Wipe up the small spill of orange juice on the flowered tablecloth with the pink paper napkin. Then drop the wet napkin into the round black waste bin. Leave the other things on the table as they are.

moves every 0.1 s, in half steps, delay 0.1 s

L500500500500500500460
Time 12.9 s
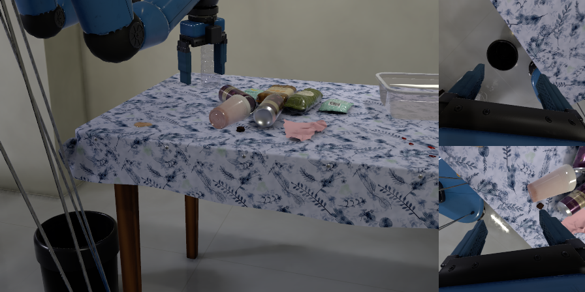C520 R489565533500599510571493570094e455530458 L417565621502600506544505410094e395533545

R508500492500502500500 L505500498500506500460
R520500480500506500500 L512500497502516501460
R538500464500514500500 L523502493503532503500
R555500445499520502500 L535504489505546504461
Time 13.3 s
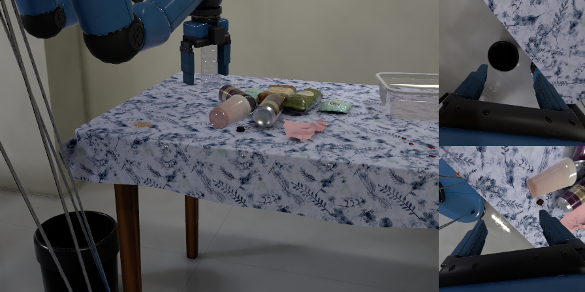C520 R493565529501599510575493566094e456531456 L420565621502600507531506405070e395533545

R566500435499522502500 L548504486505560504500
R572500431500524500500 L556504483506574507500
R572502427500526500500 L560504483508582508500
R573500425501526498500 L563502482508586508500
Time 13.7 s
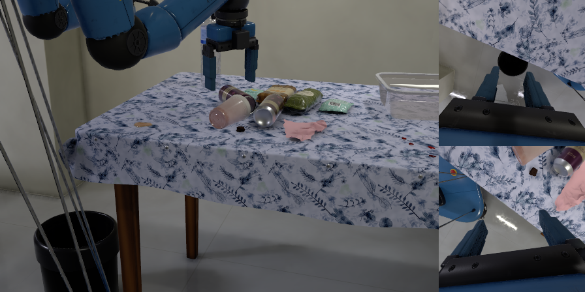C520 R507565515501599510585494553094e458532451 L430566617501599510485510402045e397533543

R572500427499526497500 L562500479507586510500
R572500427498528499500 L562500479507584510500
R570500426498528499500 L562498477507584510500
R571500424499526497500 L563496476506586511500
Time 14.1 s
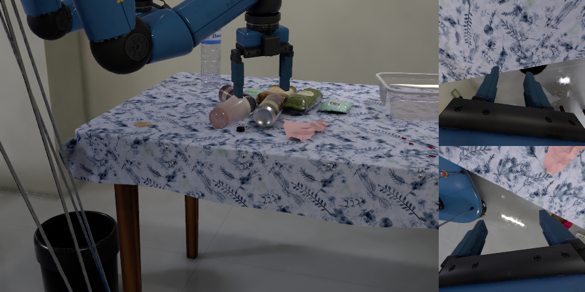C520 R523565499504599510594493534094e461532446 L444567613502599515428512432045e400533541

R569500423499526497500 L563496476508584512500
R567498422498528499500 L563494476509584510500
R566498424498526499500 L562494473508584512500
R562498429498524499500 L562494473509584515500
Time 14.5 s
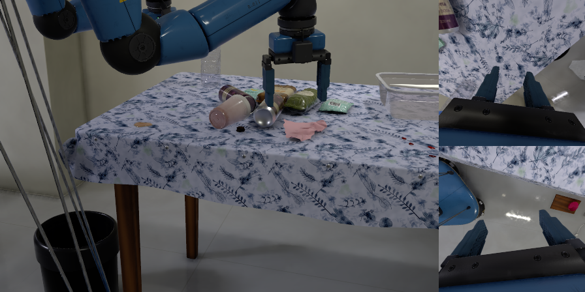C520 R540565480506599508599493512094e468531442 L460565606504598519400504499045e405533540

R550498441500520500500 L563492471509584515500
R536498457500516500500 L564492469510584513500
R520498474 L562492468511584514500
L563492467511584516500
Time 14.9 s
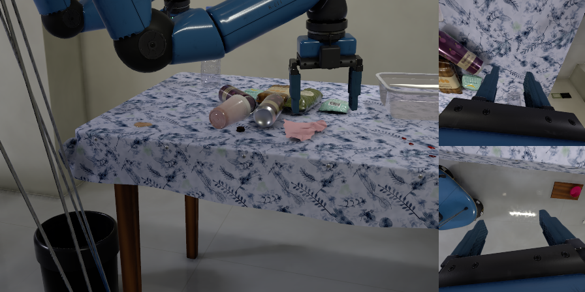C520 R548565469507599508600493500094e472530440 L475564600507597524421490560045e410532539

L564490465511584516500
L565492463512584516500
L563494460514584517500
R500500500500502500500 L563492460514584517500
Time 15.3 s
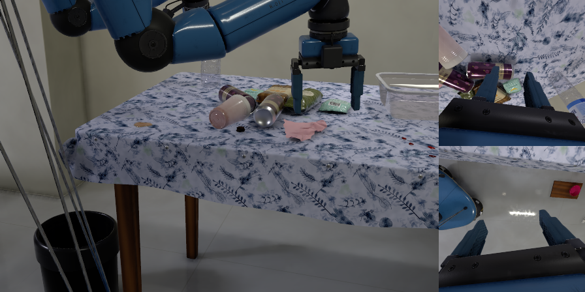C520 R548565469507599507600493500094e472530440 L487562592510596527467477592045e414531539

L564494458514584517500
L563496456514582517500
L561496455517582516500
L562498453517584516500
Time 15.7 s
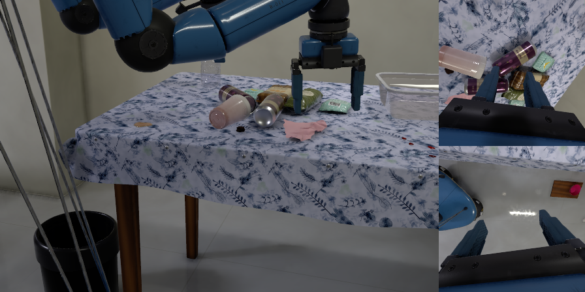C520 R548565469507599507600493499094e472530440 L503561581516594531539465585045e422529536

L563500451517582516500
L559504450519582517500
L558508449521582516500
L558510447521582516500
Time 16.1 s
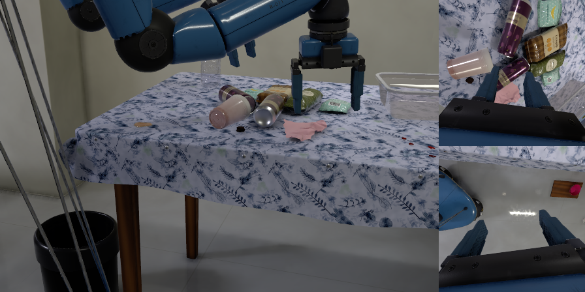C520 R548565469507599507600493499094e472530440 L517562570524592532585464539045e427527533

L557514444522582514500
L556516444522582514500
L552522442522582514500
L551528439525582513500
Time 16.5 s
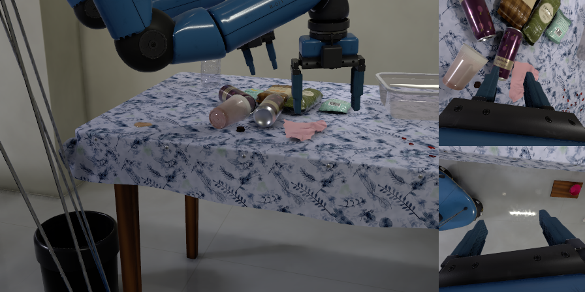C520 R548565469507599507600493499094e472530440 L528566559531590530595473483045e431525530

L546534440526580509500
L542538440525580509500
L535538446523572508500
L527536453520562504500
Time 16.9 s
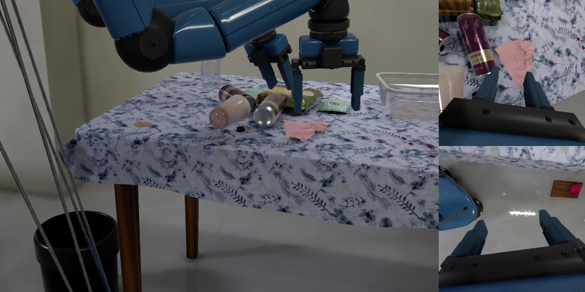C520 R548565469507599507600493499094e472530440 L539575544542587524563491423045e434523526

L520530465516548503500
L513522475511532500500
L506512485506518501500
hold
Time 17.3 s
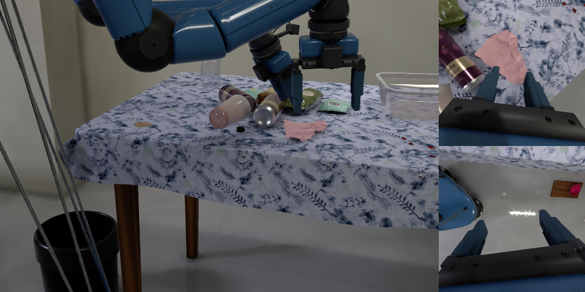C520 R548565469507599507600493499094e472530440 L542580539546586521541500409045e435523524

hold
hold
hold
L500502500
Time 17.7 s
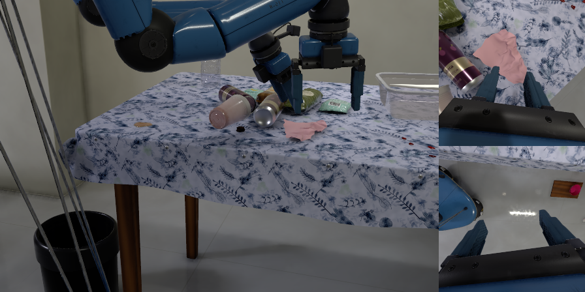C520 R548565469507599507600493499094e472530440 L542580538547586521540500408045e435523524

L507514505501498498500
L515530511502494495500
L523548517503490493500
L529560517504488491500
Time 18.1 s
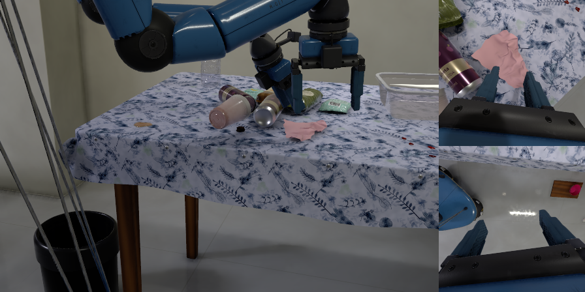C520 R548565469507599507600493499094e472530440 L544585540548585523543500410045e437522524

L526560516504490491500
L517552510502492495500
L508540506502496496500
L502528501
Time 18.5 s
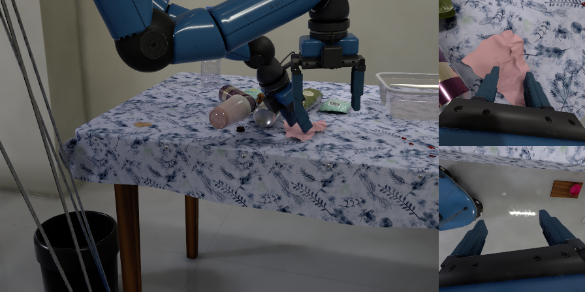C520 R548565469507599507600493499094e472530440 L550598543551581529549500413045e450512525

L498516499
hold
L494514499499500502490
L494514499498500504490
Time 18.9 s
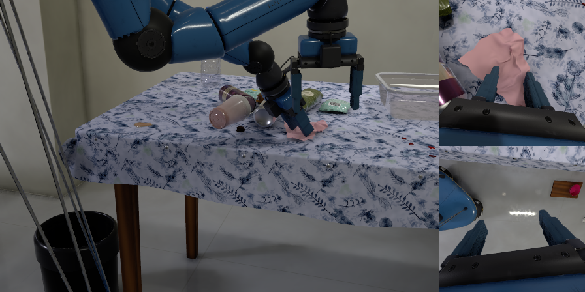C520 R548565469507599507600493499094e472530440 L550599543552580529549500413045e452510525

L494514499498500504490
hold
hold
hold
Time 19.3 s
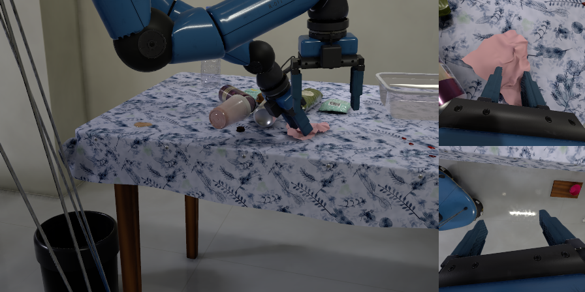C520 R548565469507599507600493499094e472530440 L550599543552581529549500413035e452509524

L493512501498500504490
hold
hold
hold
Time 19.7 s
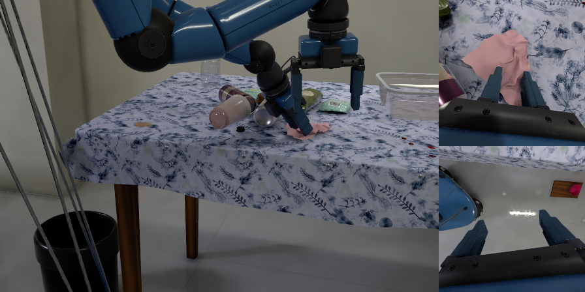C520 R548565469507599507600493499094e472530440 L550599543551581529549500413035e452510525

hold
hold
L493512501499500502490
hold
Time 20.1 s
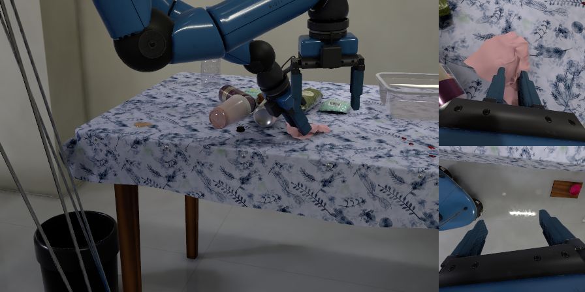C520 R548565469507599507600493499094e472530440 L550599543552581528549499413016e452510525

hold
hold
L493512501501500503492
L493512501501500503492
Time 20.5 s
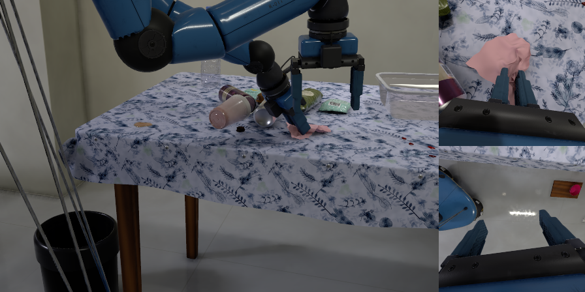C520 R548565469507599507600493499094e472530440 L550599543552581529549500413007e452510524

L493512501498498504495
hold
hold
hold
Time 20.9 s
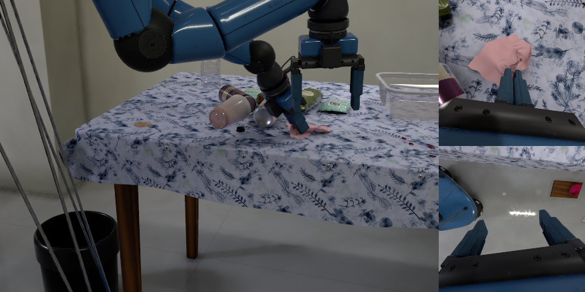C520 R548565469507599507600493499094e472530440 L550599543551581529549500413005e452509524

L493502501
L491484500
L489460500
L485436495
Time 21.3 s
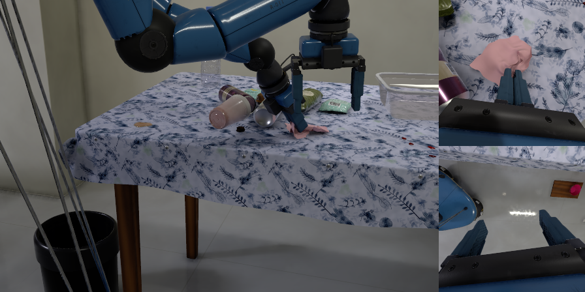C520 R549565469507600507600493499094e472530440 L549595543550582529550500413005e446516524

L475426491
L463422490
L457424490
L463442490
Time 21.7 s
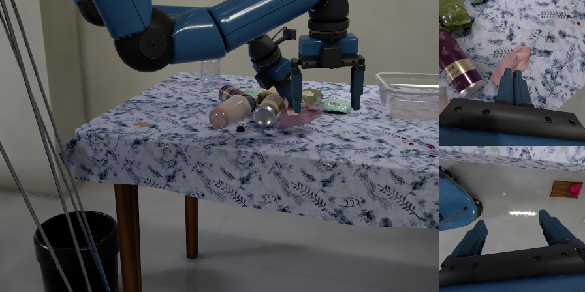C520 R548565469507599507600493499094e472530440 L543580541551581528549500413005e435523524

L474462495
L486482498
hold
hold
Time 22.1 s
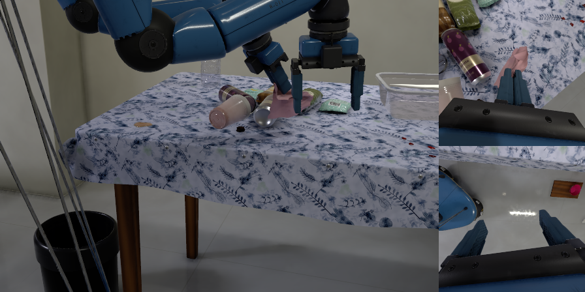C520 R548565469507599507600493499094e472530440 L538573540550582529549500413005e428527523

hold
hold
hold
hold
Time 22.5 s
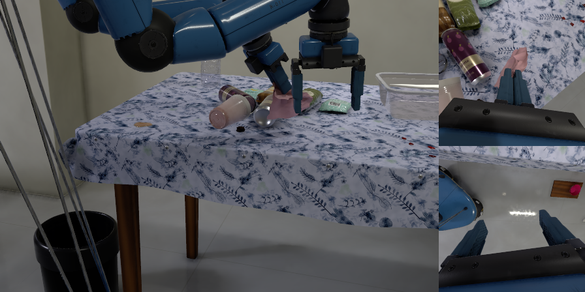C520 R548565469507599507600493499094e472530440 L538573540550582529549500413005e428527523

hold
hold
hold
hold
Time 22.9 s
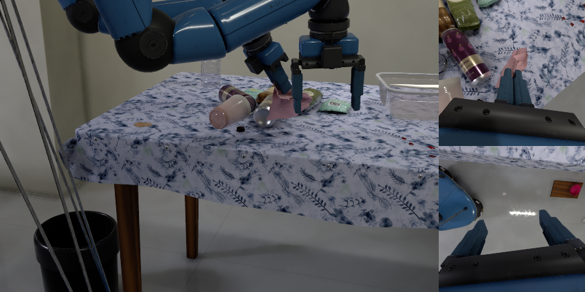C520 R548565469507599507600493499094e472530440 L538573540550582529550500413005e428527523

hold
hold
hold
hold
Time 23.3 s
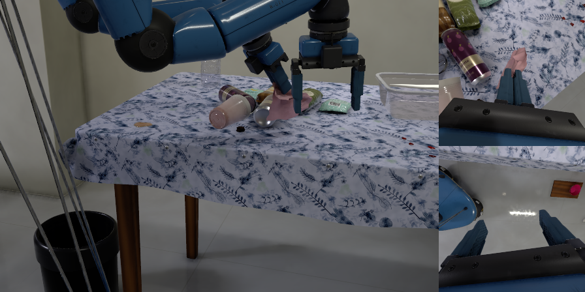C520 R548565469507599507600493499094e472530440 L538573540550582529550500413005e428527523

hold
hold
hold
hold
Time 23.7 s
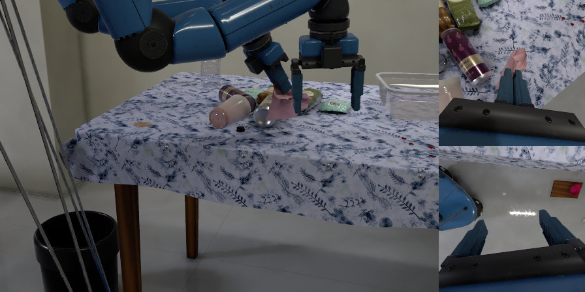C520 R548565469507599507600493499094e472530440 L538573540550582529550500413005e428527523

hold
hold
hold
hold
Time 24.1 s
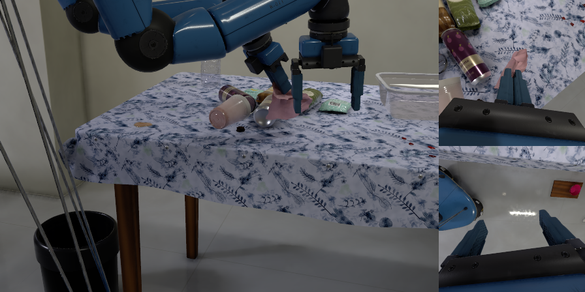C520 R548565469507599507600493499094e472530440 L538573540550582529550500413005e428527523

hold
hold
hold
hold
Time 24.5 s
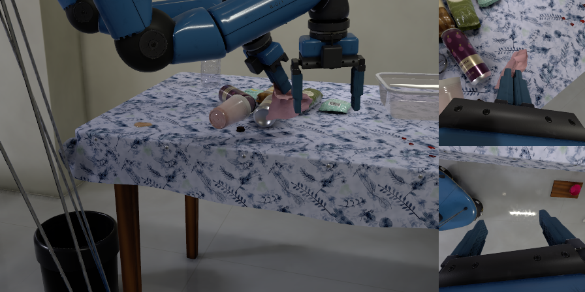C520 R548565469507599507600493499094e472530440 L538573540550582529550500413005e428527523

hold
hold
hold
hold
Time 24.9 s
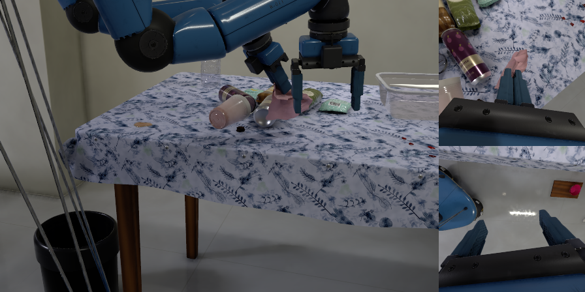C520 R548565469507599507600493499094e472530440 L538573540550582529550500413005e428527523

hold
hold
hold
hold
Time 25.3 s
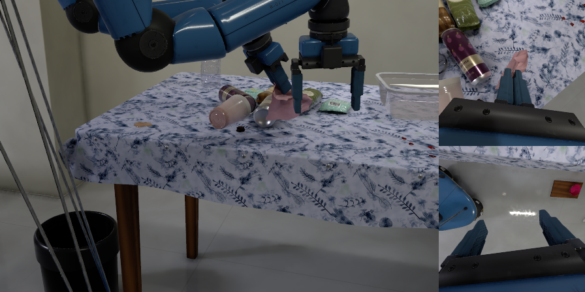C520 R548565469507599507600493499094e472530440 L538573540550582529550500413005e428527523

hold
hold
hold
hold
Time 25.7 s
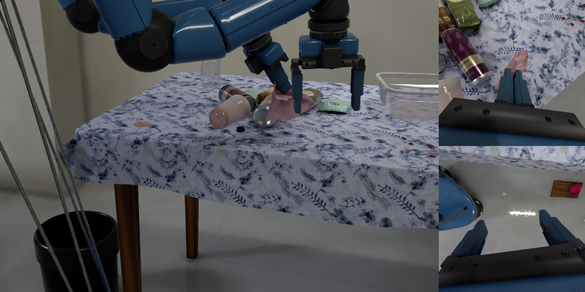C520 R548565469507599507600493499094e472530440 L538573540550582529550500413005e428527523

hold
hold
hold
hold
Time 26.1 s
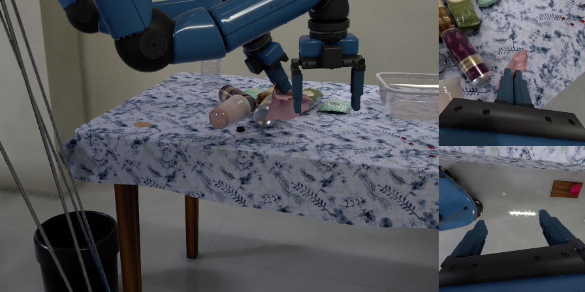C520 R548565469507599507600493499094e472530440 L538573540550582529550500413005e428527523

hold
hold
hold
hold
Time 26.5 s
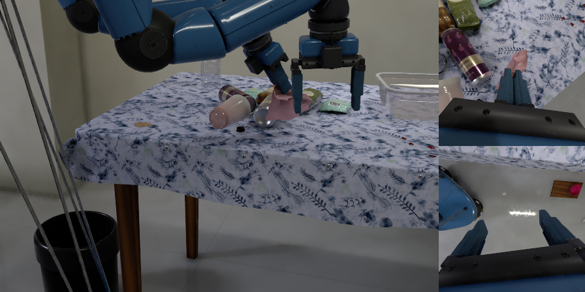C520 R548565469507599507600493499094e472530440 L538573540550582529550500413005e428527523

hold
hold
hold
hold
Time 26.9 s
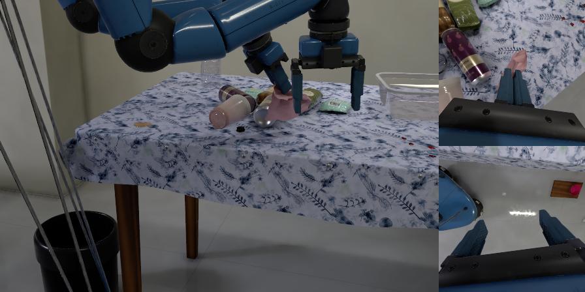C520 R548565469507599507600493499094e472530440 L538573540550582529550500413005e428527523

hold
hold
hold
L489486504503496503500
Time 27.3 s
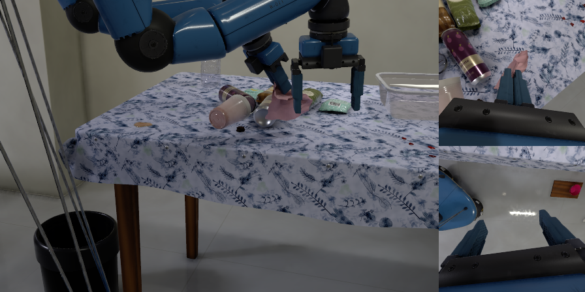C520 R548565469507599507600493499094e472530440 L538573540550582529550500413005e428527523

L475470511503488508500
L452454514503480512500
L433444514502476514500
L415450508501478513500
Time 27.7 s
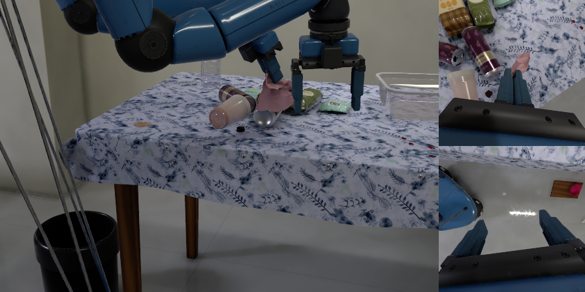C520 R548565469507599507600493499094e472530440 L528564543540584536560506420005e426528523

L403462501498482510500
L397474496498486505500
L394484492497492503500
L392494492493496501500
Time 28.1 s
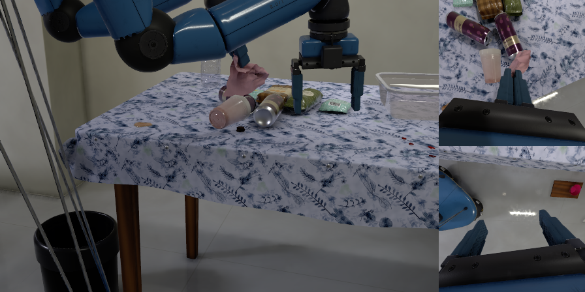C520 R548565469507599507600493499094e472530440 L506557542533587538568507427005e412533522

L394500492492498499500
L396508493492498499500
L397518496493494497500
L404532504493484497500
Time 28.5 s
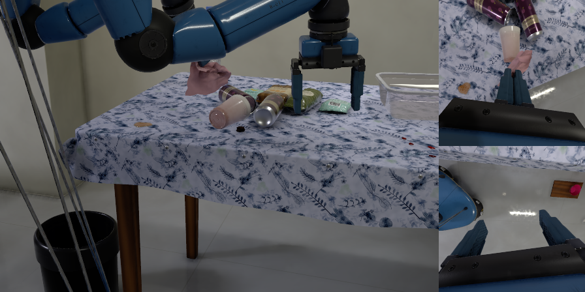C520 R548565469507599507600493499094e472530440 L484558541534588533569501428005e390536523

L407548512492476499500
L440552517496470498500
L462558522499466502500
L475562526501466503500
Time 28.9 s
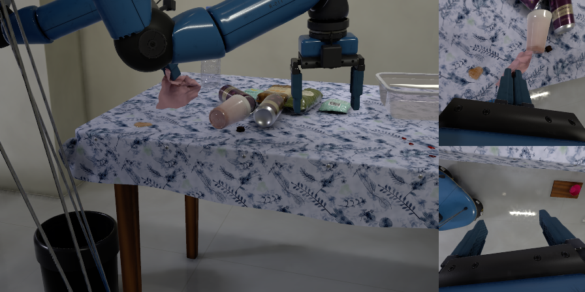C520 R548565470507599507600493499094e472530440 L469570545526589537584498445005e376535523

L479564523503470503500
L469564517501482503500
L457562509500492500500
L449560506
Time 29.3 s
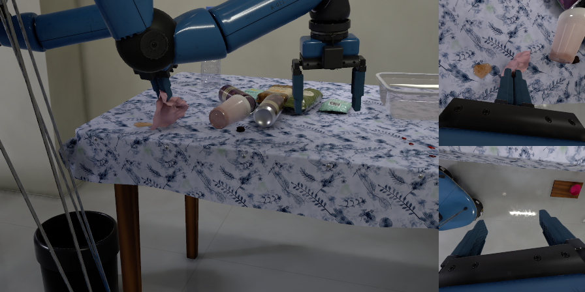C520 R549565469507600507600493499094e472530440 L464583549519589541591500458005e374535523

L450556504
L457548503
L464540502
L469530501
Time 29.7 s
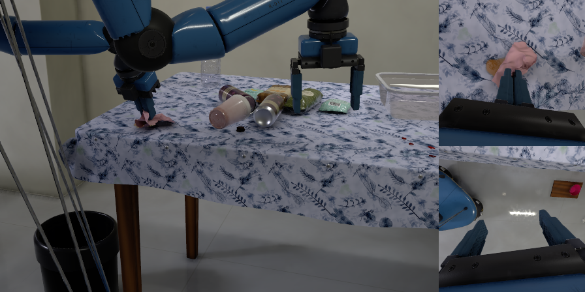C520 R548565469507599507600493499094e472530440 L454594550519589541591500459005e364533522

L473524501
L484512502
hold
hold
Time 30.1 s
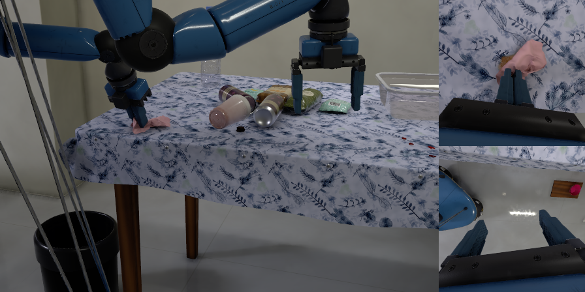C520 R548565469507599507600493499094e472530440 L449599550519589541591500458005e359531521

L503500499
hold
L495500502
L487500505
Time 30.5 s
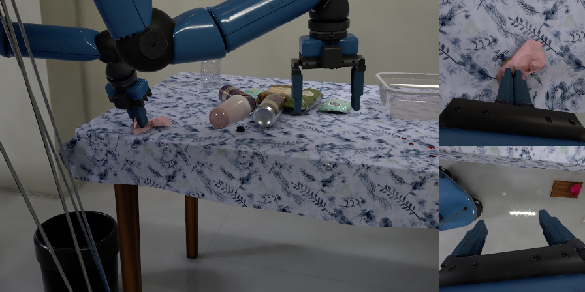C520 R548565469507599507600493499094e472530440 L449599550519589541591500458005e359531521

L482498507
L481498509
L481500509
L481500509
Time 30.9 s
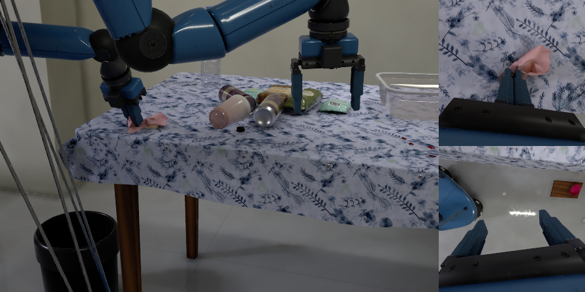C520 R548565469507599507600493499094e472530440 L445599552519589541591500458005e356530519

L479500508
L479500508
L481500509
L481500509
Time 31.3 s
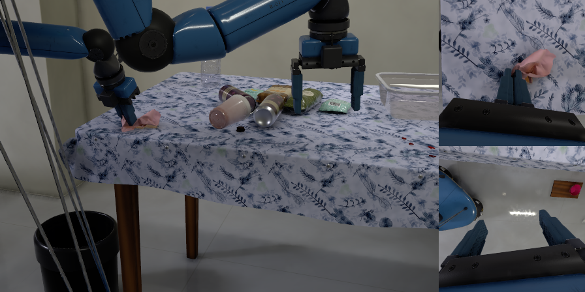C520 R548565469507599507600493499094e472530440 L440599554519589541591500458005e352528517

L479500508
L479500508
L481498509
L481498509
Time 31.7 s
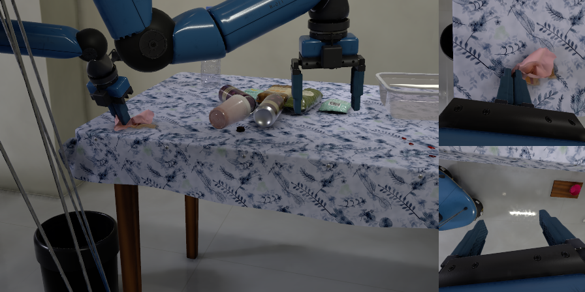C520 R548565469507599507600493499094e472530440 L436599556519589541591500458005e349527513

L481500509
L479500508
L481500509
L481500509
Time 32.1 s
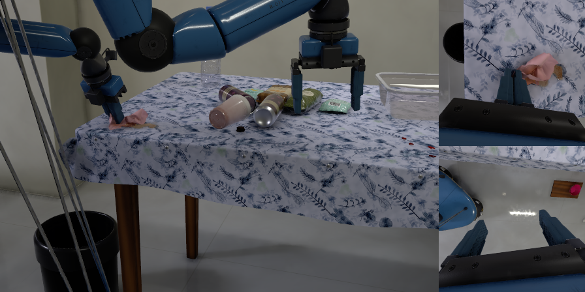C520 R548565469507599507600493499094e472530440 L432599558519589541591500458005e348525510

L479500508
L479498508
L481498509
L481500509
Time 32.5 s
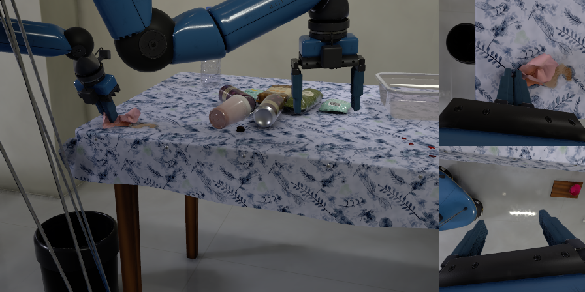C520 R548565469507599507600493499094e472530440 L428599560519589541591499459005e346524505

L484500506
hold
hold
hold
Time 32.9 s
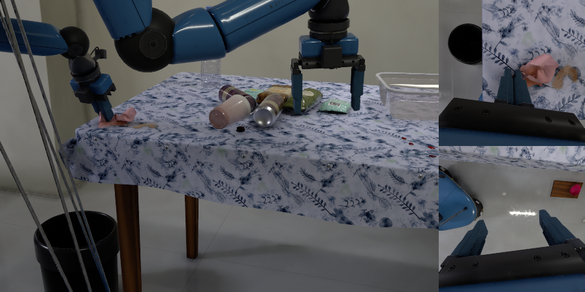C520 R548565469507599507600493499094e472530440 L425599561519589541591500458005e346523501

hold
hold
L500500500
hold
